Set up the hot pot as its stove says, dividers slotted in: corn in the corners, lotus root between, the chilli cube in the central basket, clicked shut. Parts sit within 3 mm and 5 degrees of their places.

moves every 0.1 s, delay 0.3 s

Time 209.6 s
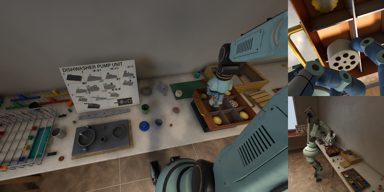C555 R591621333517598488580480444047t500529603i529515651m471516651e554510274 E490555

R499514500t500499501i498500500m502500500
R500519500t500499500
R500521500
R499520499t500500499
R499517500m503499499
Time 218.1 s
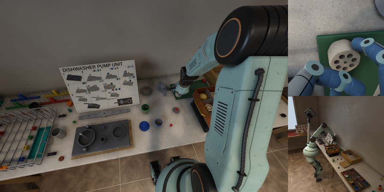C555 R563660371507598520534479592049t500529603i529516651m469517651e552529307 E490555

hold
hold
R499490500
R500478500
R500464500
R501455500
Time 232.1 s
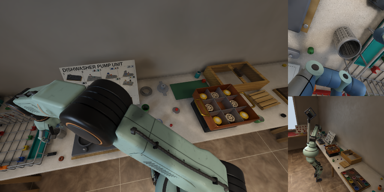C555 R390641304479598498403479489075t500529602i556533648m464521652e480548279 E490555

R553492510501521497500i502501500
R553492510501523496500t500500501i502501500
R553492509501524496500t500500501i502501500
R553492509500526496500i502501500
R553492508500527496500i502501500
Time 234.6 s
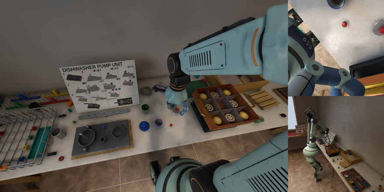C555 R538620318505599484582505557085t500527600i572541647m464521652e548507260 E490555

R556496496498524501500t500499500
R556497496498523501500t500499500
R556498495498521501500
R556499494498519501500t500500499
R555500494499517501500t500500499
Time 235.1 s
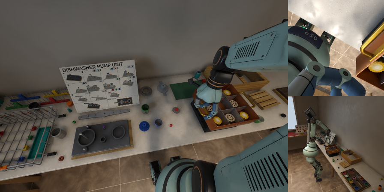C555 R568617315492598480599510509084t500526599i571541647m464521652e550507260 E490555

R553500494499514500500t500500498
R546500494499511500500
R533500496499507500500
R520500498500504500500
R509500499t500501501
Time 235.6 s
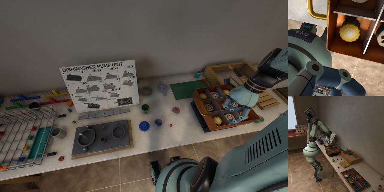C555 R597617311482597482596513474084t500526597i571541647m464521652e558509269 E490555

R502500500
Rt500501502
Rt500501502
R500504501t500501502
R499512501
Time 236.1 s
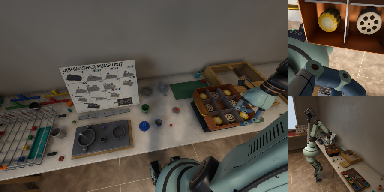C555 R607617309480596483593513467085t500526597i571541647m464521652e564510272 E490555

R499518501500500499500t500499499
R500521501t500499500
R500521501t500499500
R499520500t500500499
R500518500
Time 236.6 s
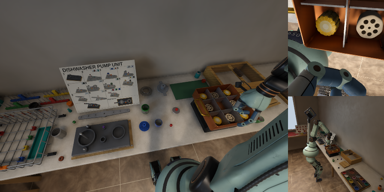C555 R607621310481597483593513467085t500527599i571541647m464521652e565511274 E490555

R500514500
R500512500
R500511500t500500501
R500509500
R499505499t500501502
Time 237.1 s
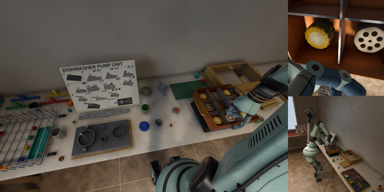C555 R607631310481597483593512467085t500527597i571541647m464521652e569513278 E490555

R499502498
R499501498t500500499
R499500498t500499500
R499500499
Rt500499499
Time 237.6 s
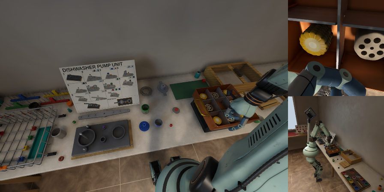C555 R606635310481597483593512467085t500528599i571541647m464521652e571514280 E490555

hold
Rt500500499
R500498500
R501494501t500501501
R501487501
R500479501t500499499
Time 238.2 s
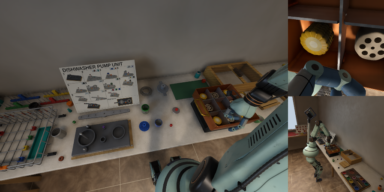C555 R606636309481597483593512467085t500526598i571541647m464521652e570514280 E490555

R500473501t500499500
R500470500
R501472500t500500499
R501478500
R500486500
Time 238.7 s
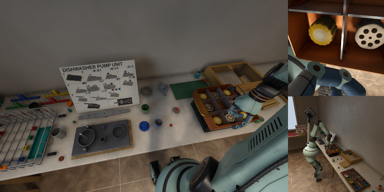C555 R606627310481597483593512467085t500526598i571541647m464521652e567512276 E490555

R500493500
hold
Rt500500501
hold
R493501502500498500500t500501502
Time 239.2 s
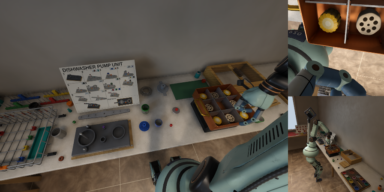C555 R606616309481597483593512467085t500526597i571541647m464521652e563510272 E490555

R481501504500496500500
R468501505500492499500
R455501507501488499500t500499499
R447501508501485499500t500499500
R446501507501483499500t500499500
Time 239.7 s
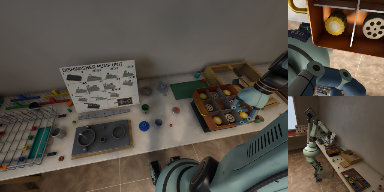C555 R601617311482597482595512471085t500527599i571541647m464521652e561510271 E490555

R446501507501481499500t500500499
R444501507502479499500
R444501506502477499500
R444501505502475499500
R444502505502473499500t500501501
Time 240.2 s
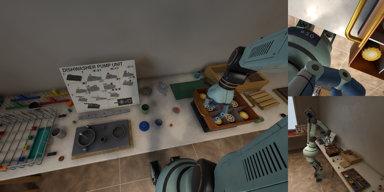C555 R572617315492597479600508503085t500526598i571541647m464521652e551507263 E490555

R444502504503472499500t500501502
R444502503503471500500t500501502
R444503502503470500500
R443504502504468501500t500499500
R444505502504468501500t500499500
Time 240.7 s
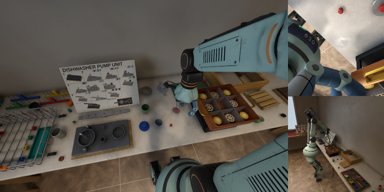C555 R542618318506598483586503550085t500527599i571541647m464521652e549506259 E490555

R445505501503468501500
R444506500503467502500t500500499
R444507499503466502500
R444507499503466503500
R444507498503466503500
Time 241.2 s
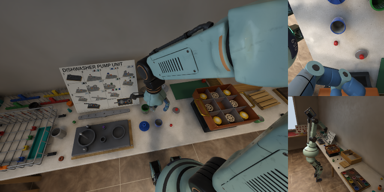C555 R511621319514599495543498590085t500527599i571541647m464521652e545508264 E490555

R445507498503466503500
R445508497503466504500t500500501
R445508496502466504500
R445507496501467504500t500499499
R446507496501468504500t500499500
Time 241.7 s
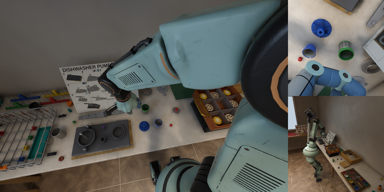C555 R481624318509599509480493598085t500527598i571541647m464521652e533511271 E490555

R445508495501468505500t500499499
R446508494500469505500t500500499
R445508493500470504500t500500498
R445508493500471504500t500500499
R445508493499473504500
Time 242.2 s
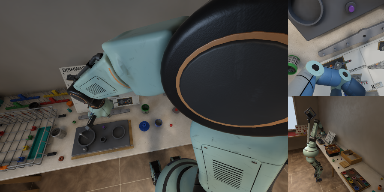C555 R451628315495599513428488569084t500526598i571541647m464521652e519516275 E490555

R446507493499474504500t500501501
R446508491499475504500t500501502
R445508491499477504500
R446508490499480503500t500501502
R446508489499482503500
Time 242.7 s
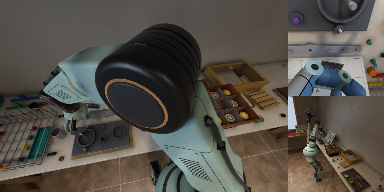C555 R421632311484599507404483524085t500527597i571541647m464521652e502526278 E490555

R447508489499484502500t500499499
R450510489499486502500t500499500
R461514491499490502500t500499500
R479518496t500500499
R492515499500499501500
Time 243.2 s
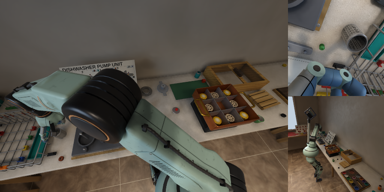C555 R391636305480598499402480490085t500527598i571541647m464521652e483544279 E490555

R498507500
hold
Rt500500501
hold
Rt500501502i501500499m497501499
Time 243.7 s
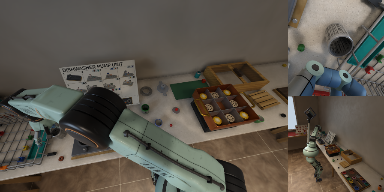C555 R383642303479598497404479484085t500527597i571541647m464521652e475556279 E490555

Ri494496503
Rt500500499
Rt500499500i494496503m498501499
Rt500499500i494496502m498502499
Rt500499499i494496502
Ri493497502m499501499
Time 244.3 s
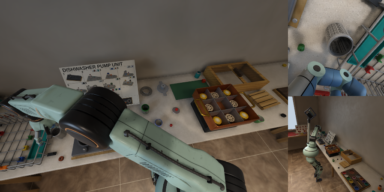C555 R383642303479598497404479484084t500527598i567538649m461522651e475556279 E490555

Rt500500499i493497502m500500499
Ri494497501m501499499
Rt500501501m501499499
Ri497498500m502499499
Rt500501502i497498500m502499499
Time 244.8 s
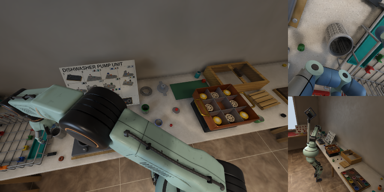C555 R383642303479598497404479484077t500526597i558534652m460523650e475556279 E490555

Rt500501502i497498500m502499499
R499506501t500501503i497498500m502499499
R498515501t500501503i497498500m502499499
R498521501i497498500m502499499
R498522501t500500501i497498500m502499499
R499519501i497498500
R500515500
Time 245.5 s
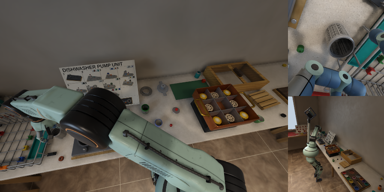C555 R382645303479598497404479484071t500528602i551530652m464521648e474558279 E490555

R500509500t500500499i498499500
Ri498499500
Rt500499500
Rt500500501
Ri499499500
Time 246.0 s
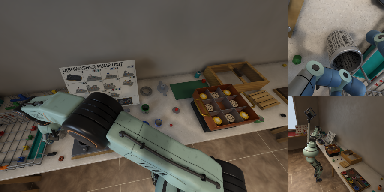C555 R382654304479598497404479484066t500528602i548528652m466520647e472562280 E490555

Ri494496500m502498501
Rt500500499
Ri493497500
Ri493497500m503499501
Rt500500501i494497500m503499501
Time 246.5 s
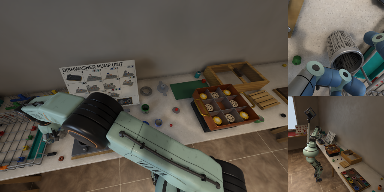C555 R382654304479598497404479484063t500528603i544525652m466519647e472562280 E490555

Rt500500501i494496500
Ri494496499m502499501
Ri494496499m502499501
R500501500t500500499i494496499m502499501
Ri494497499
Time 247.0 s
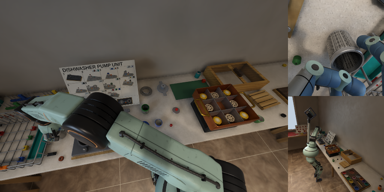C555 R382654304479598497404479484054t500528603i535520652m469518649e472562280 E490555

Ri493498499m503499501
Ri494498499
Rt500500501
R500494500m504500501
R500484500
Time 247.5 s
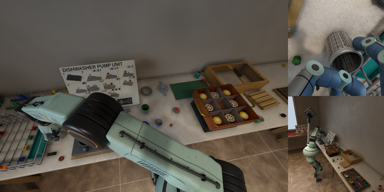C555 R382655304479598497404479484050t500528602i531517651m469517650e472562280 E490555

R500470500
R500457501
R501450501
R504447502
R514454507500502500500
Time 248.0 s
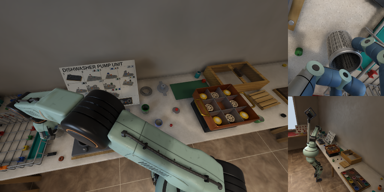C555 R382645304479598497404479484050t500529603i530516651m468518652e473559279 E490555

R530467516500505499500
R543480522499507499500
R549490524499509500500
R550495523500510500500
R550495522500511499500
